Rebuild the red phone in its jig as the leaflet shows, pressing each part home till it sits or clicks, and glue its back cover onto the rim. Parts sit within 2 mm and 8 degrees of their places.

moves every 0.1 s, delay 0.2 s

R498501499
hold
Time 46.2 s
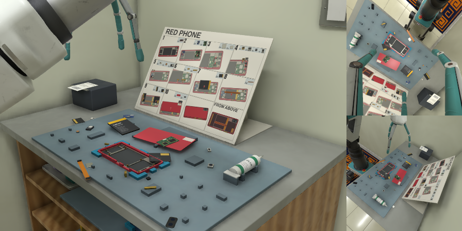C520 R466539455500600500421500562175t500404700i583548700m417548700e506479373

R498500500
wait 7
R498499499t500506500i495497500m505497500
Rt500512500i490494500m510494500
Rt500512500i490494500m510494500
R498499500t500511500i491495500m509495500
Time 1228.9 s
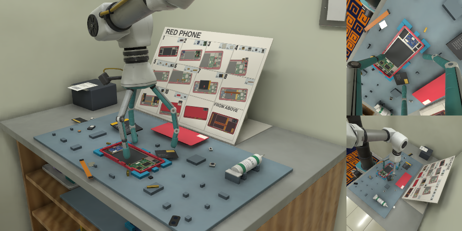C520 R485595448507599487554508584124t500431700i559534700m441534700e511488378

Ri501501500
hold
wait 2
R498502500498500499500
R498503501496500498500
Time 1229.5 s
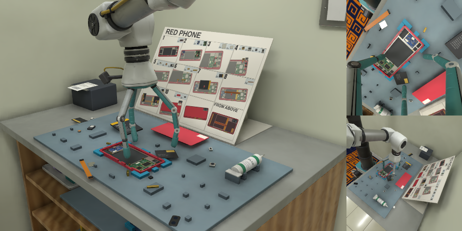C520 R485594448506599488554507584124t500431700i559534700m441534700e511487377

R498503501495500497500
R498502501497500498500
hold
hold
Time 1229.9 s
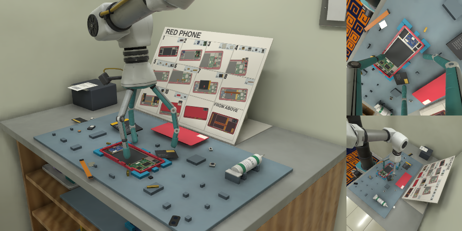C520 R485595448508599485554509584124t500431700i559534700m441534700e510488380

hold
hold
hold
hold
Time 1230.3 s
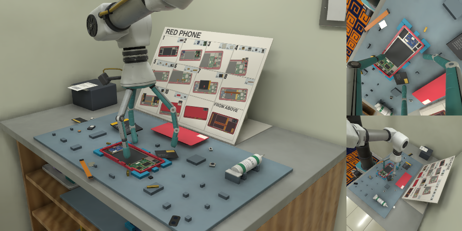C520 R485595448508598484554509584124t500431700i559534700m441534700e510488380

hold
hold
hold
Ri501501500
hold
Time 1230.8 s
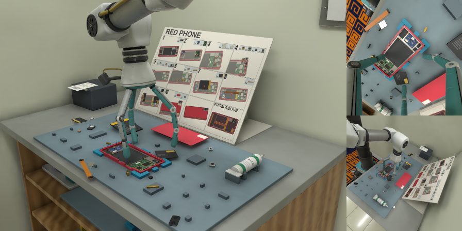C520 R485595448508598484554509584124t500431700i559534700m441534700e510488380

hold
hold
hold
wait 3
R499501499
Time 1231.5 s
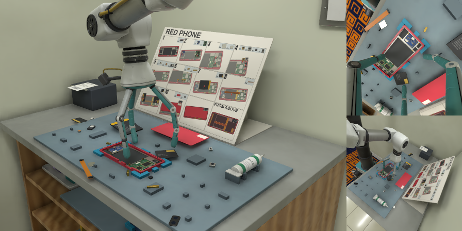C520 R485595448508598484554509584124t500431700i559534699m441534700e510488380

R499500499502500501500
R499499498504500502500
hold
hold
R499499500i500499500
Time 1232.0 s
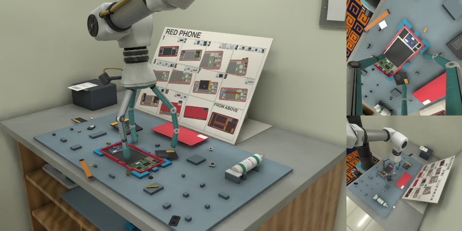C520 R485595448507599487554507584125t500431700i560535700m441534700e511488378

hold
hold
hold
R498502500498500499500
R498503501496500498500
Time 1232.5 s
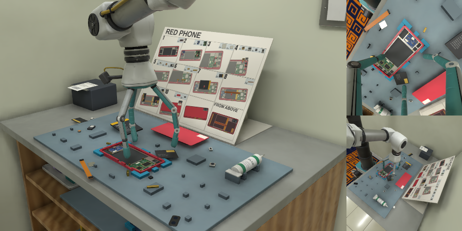C520 R485594448506599488554507584125t500431700i560534700m441534700e511488377

R498503501496500497500
R498502501497500498500
hold
hold
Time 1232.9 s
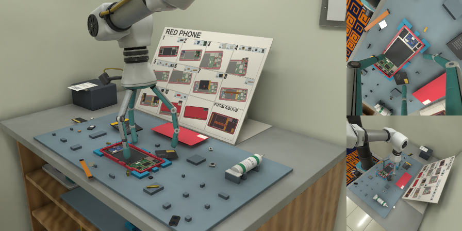C520 R485595448508599485554509584124t500431700i560534699m441534700e510488379

Ri500501500
hold
hold
Ri500501500
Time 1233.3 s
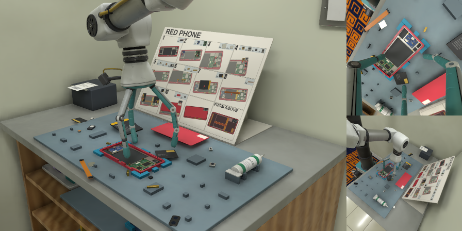C520 R485595448508598484554509584124t500431700i559534699m441534700e510488380

R499501499
hold
hold
hold
hold
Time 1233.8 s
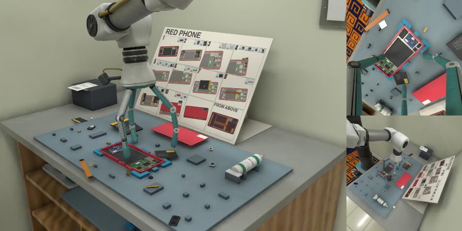C520 R485595448508598484554509584124t500431700i560534699m441534700e510488380

hold
Ri499501501
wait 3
Ri499500500
hold
R499500499502500501500
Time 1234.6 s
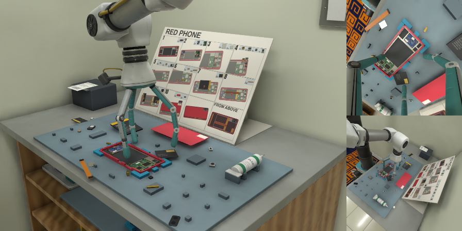C520 R485595448508598484554509584124t500431700i560534700m441534700e510488380

R499499498504500502500
Re503497492
hold
R499499500501500500500
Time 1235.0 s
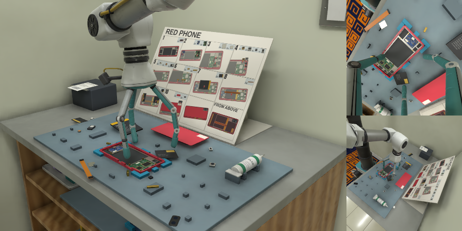C520 R485594448507599487553508584124t500431700i559534700m441534700e511488378

hold
hold
hold
hold
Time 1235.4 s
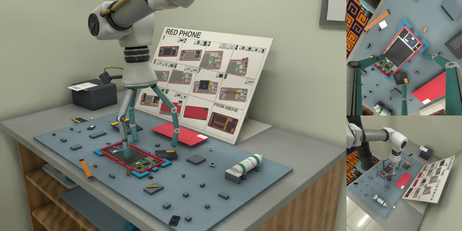C520 R485594448506599488553507584124t500431700i559534700m441534700e511487377

R498502500498500499500
R498503501496500498500
R498503501495500497500
R498502501497500498500
hold
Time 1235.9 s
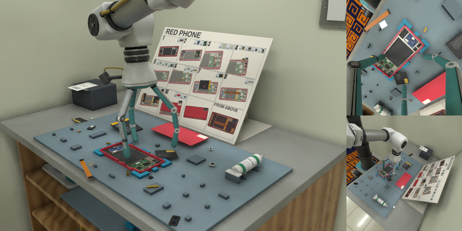C520 R485594448507599487554508584124t500431700i559534700m441534700e511487378

Ri501500500
hold
hold
hold
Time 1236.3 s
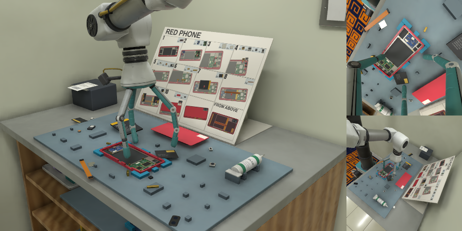C520 R485595448509598484554509584124t500431700i559534700m441534700e510488380

hold
hold
Ri502500500
hold
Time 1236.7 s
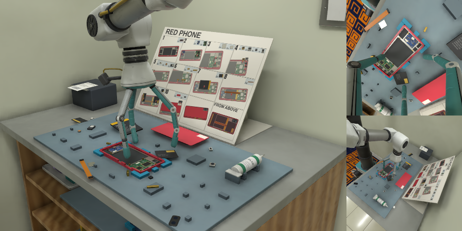C520 R485595448508598484554509584124t500431700i559534699m441534700e510488380

hold
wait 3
Ri502499500
hold
hold
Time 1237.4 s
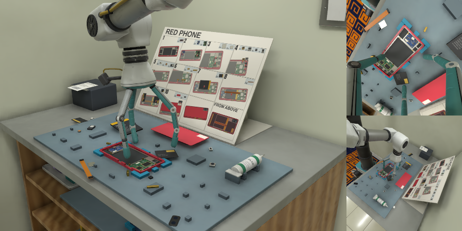C520 R485595448508598484554509584124t500431700i559534699m441534700e510488380

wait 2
R499500499502500501500
R499499498504500502500
R499498498i502500500
Ri500501500
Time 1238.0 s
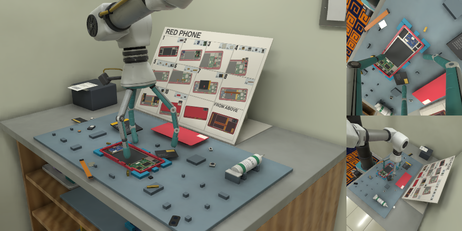C520 R485595448508598485554509584124t500431700i559534699m441534700e510488380

Ri499501500
hold
Ri499500500
hold
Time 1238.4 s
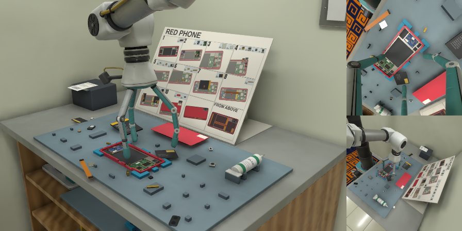C520 R485594448507599488554507584125t500431700i560534699m441534700e511487377

R498502500498500499500
R498503501496500498500
R498503501496500498500
R499502501497500498500
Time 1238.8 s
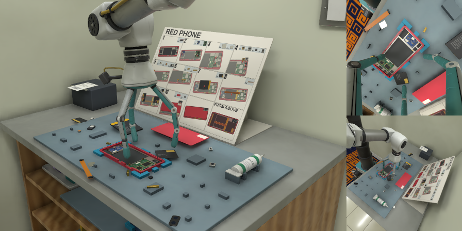C520 R485594448507599487554507584124t500431700i560534699m441534700e511487377

hold
hold
hold
hold
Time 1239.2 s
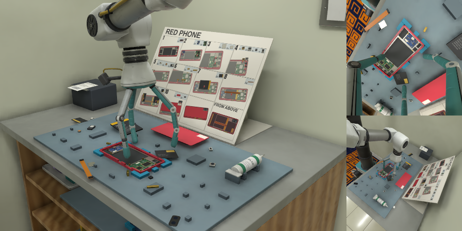C520 R485595448508598484554509584124t500431700i560534699m441534700e510488380

hold
hold
hold
hold
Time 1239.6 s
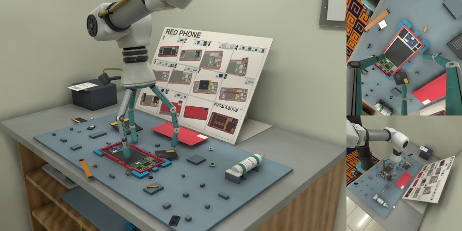C520 R485595448508598484554509584124t500431700i560534699m441534700e510488380

hold
hold
Ri499501501
hold
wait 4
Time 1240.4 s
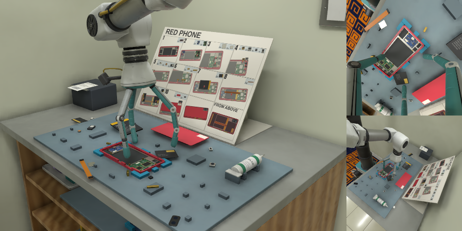C520 R485595448508598484554509584124t500431700i559534700m441534700e510488380

hold
R499501498
R499500498502500501500i499502500
R499499498504500502500
R499499498
Ri500499500
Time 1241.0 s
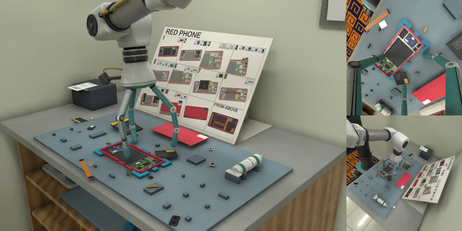C520 R485595448508598485554509584124t500431700i559535700m441534700e510488380

hold
Ri501499500
hold
hold
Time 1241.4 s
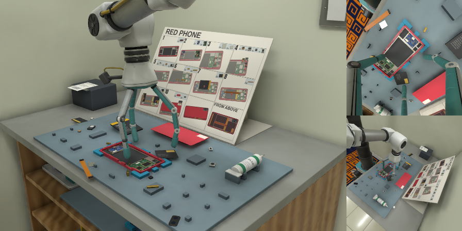C520 R485594448506599488554507584124t500431700i559535700m441534700e511487377

hold
R498501501498500499500
R498503501496500498500
R498503501496500497500
R499502500497500498500
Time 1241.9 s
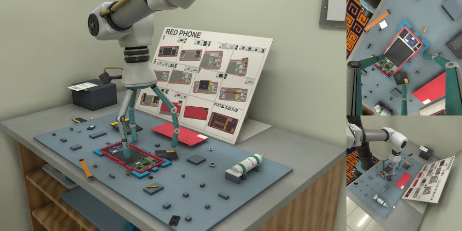C520 R485594448507599487554507584124t500431700i559535700m441534700e511487377

hold
hold
hold
hold
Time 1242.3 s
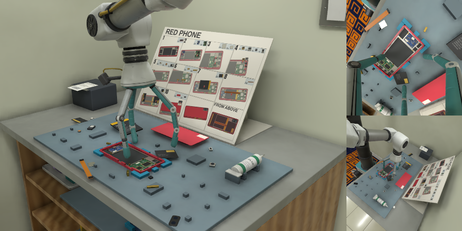C520 R485595448508598484554509584124t500431700i560534700m441534700e510488380

hold
hold
Ri499500500
hold
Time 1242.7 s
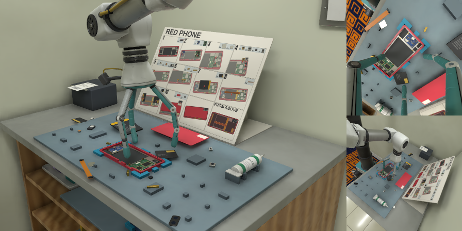C520 R485595448508598484554509584124t500431700i560534700m441534700e510488380

hold
Ri499500500
hold
hold
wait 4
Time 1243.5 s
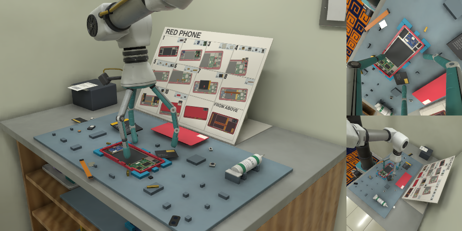C520 R485595448508598484554509584125t500431700i560534699m441534700e510488380

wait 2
R499500499502500501500
R499499498504500502500
R499498498
hold
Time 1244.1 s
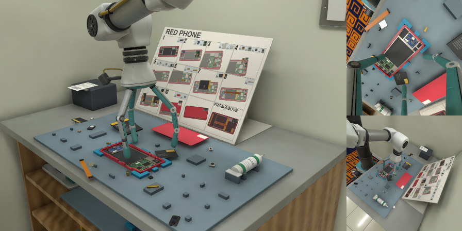C520 R485595448508598485554509584125t500431700i560535699m441534700e510488380

R498499500501500500500
hold
hold
hold
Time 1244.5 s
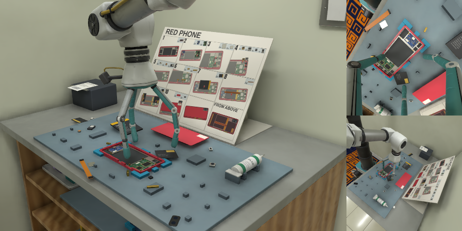C520 R485594448506599488553507584124t500431700i559534699m441534700e511488377

R498502500497500499500
R498503501495500498500
hold
R498502501498500498500
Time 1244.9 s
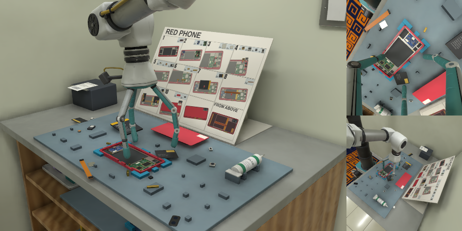C520 R485594448507599487554508584124t500431700i559534699m441534700e511488377

Ri501500500
R499501499
hold
hold
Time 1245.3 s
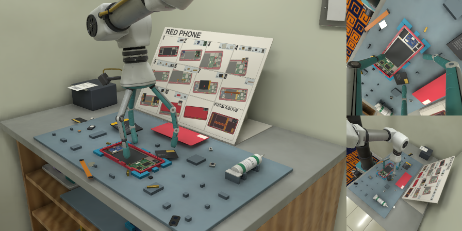C520 R485595448508598484554509584124t500431700i559534699m441534700e510488380

hold
hold
hold
hold
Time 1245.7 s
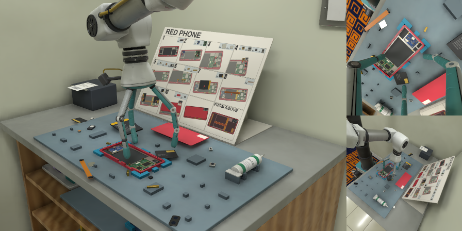C520 R485595448508598484554509584124t500431700i559534699m441534700e510488380

Ri501501501
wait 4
Ri501502500
hold
hold
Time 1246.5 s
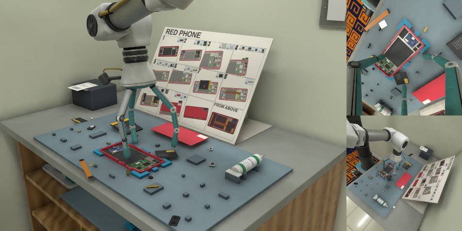C520 R485595448508598485554509584124t500431700i559534700m441534700e510488380

Ri501502499
hold
R499500499501500501500e501498499
R499498499504500502500e503497493
hold
Ri500499500
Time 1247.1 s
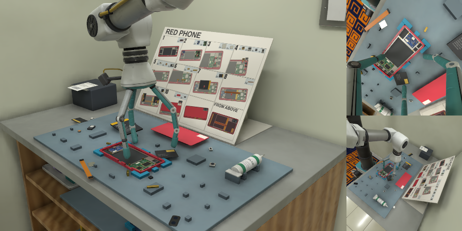C520 R485595448508599485554508584125t500431700i559535699m441534700e510488380

hold
hold
hold
hold
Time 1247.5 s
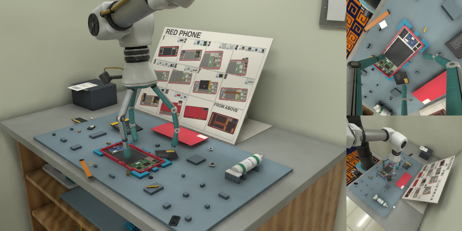C520 R485594448507599488554507584125t500431700i560535699m441534700e511487377

hold
R498502500498500499500
R498503500496500498500
R498503500496500498500
R498502500497500498500
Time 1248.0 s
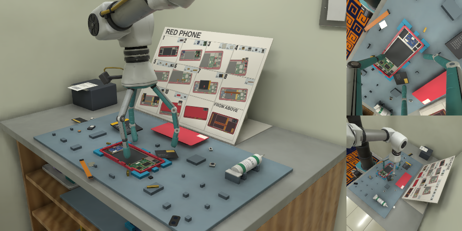C520 R485594448507599487554507584125t500431700i560535699m441534700e511487377

hold
R498501499i499500501
hold
Ri499499501
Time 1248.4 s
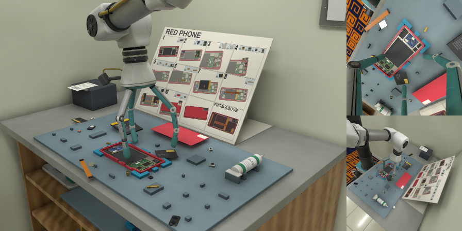C520 R485595448509598484554509584125t500431700i560535699m441534700e510488380

hold
hold
hold
hold
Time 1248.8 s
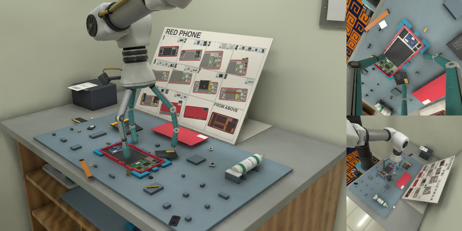C520 R485595448508598484554509584124t500431700i559535700m441534700e510487380

hold
hold
hold
Ri499499500
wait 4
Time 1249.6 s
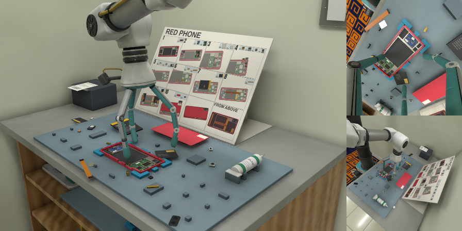C520 R485595448508598484554509584124t500431700i560535699m441534700e510488380

hold
R499501499500500500500
R499500499502500501500i499498501
R499498498504500502500
hold
Ri500501500
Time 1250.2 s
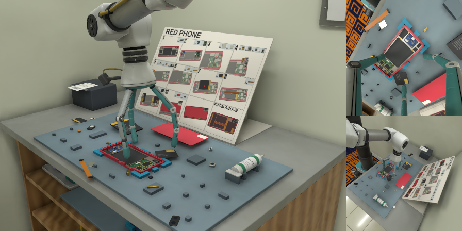C520 R485595448508599485554509584124t500431700i560534699m441534700e510488380

hold
hold
hold
hold
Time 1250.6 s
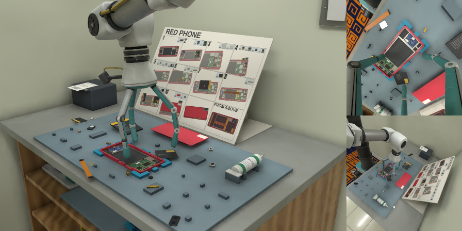C520 R485594448506599488554507584124t500431700i559534700m441534700e511487377

R499502500498500499500
R498503501496500498500
R498503501496500498500
R498502501497500498500
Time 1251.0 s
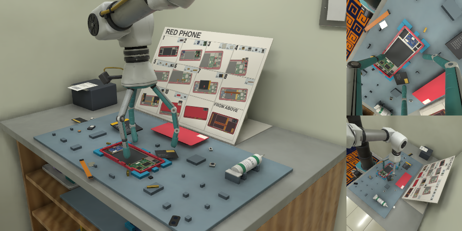C520 R485594448507599487554507584124t500431700i559534700m441534700e511487377

hold
hold
hold
Ri501501499
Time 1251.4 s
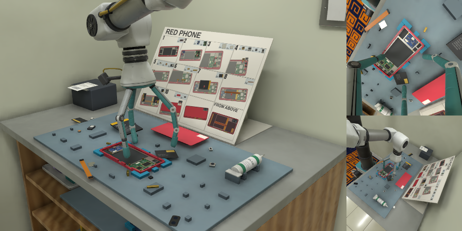C520 R485595448508598484554509584123t500431700i558533700m441534700e510488380

hold
Ri502502500
R499501499i502502500
hold
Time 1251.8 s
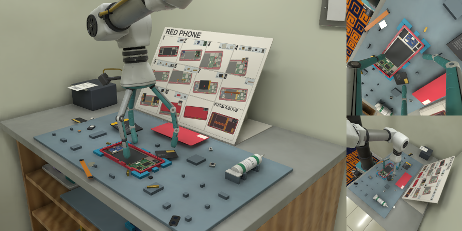C520 R485595448508598484554509584124t500431700i559534699m441534700e510488380

hold
hold
hold
hold
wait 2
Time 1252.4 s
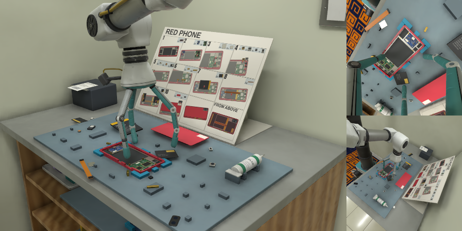C520 R485595448508598484554509584124t500431700i559534699m441534700e510488380

hold
Ri501502501
hold
R498501500500500500500
R499500499502500501500i502502500
R499499498504500502500
hold
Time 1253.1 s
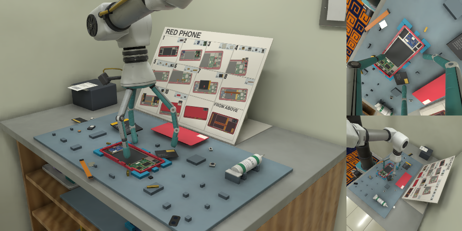C520 R485595448508598484554509584124t500431700i559534700m441534700e510488380

Ri499499500
hold
hold
hold
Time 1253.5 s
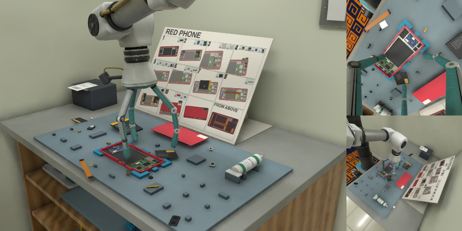C520 R485594448506599488553507584125t500431700i561535700m441534700e511487377

hold
hold
R499494500
R499489499501501500500t500502500i498499500m501499500
R503489497503506502500t500508500i494496500m506496500
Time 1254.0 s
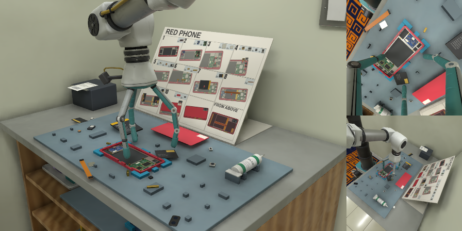C520 R485594448506599488553507584125t500431700i560535700m441534700e511487377

R507494493505512503500t500511500i490494500m509495500
R512498491507516505500t500511500i490494500m509495500e507495472
R512500490508518506500t500511500i490494500m509495500
R512500491508518506500t500501500i499499500m501499500
